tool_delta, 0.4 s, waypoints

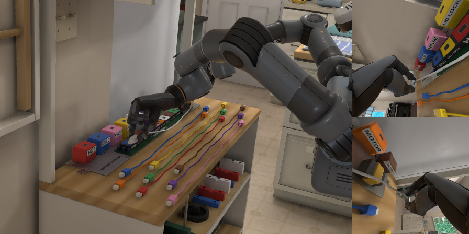R 152 525 1807, 27 70 66, -72 -31 63, 2, tips 14 33 123, 24 58 125, 6 44 68, -13 40 60. L -62 526 1283, -27 72 -64, 96 28 -9, 0, tips 10 -33 124, 24 -55 126, 6 -44 66, -13 -40 59. Base. Camera 607, 3 34 94, 100 -8 0

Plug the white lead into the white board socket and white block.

R494526427513528545498t503508498i499491497m500501496r500501498 L472467452485534469500t508484496i499515494m500499497r500499499
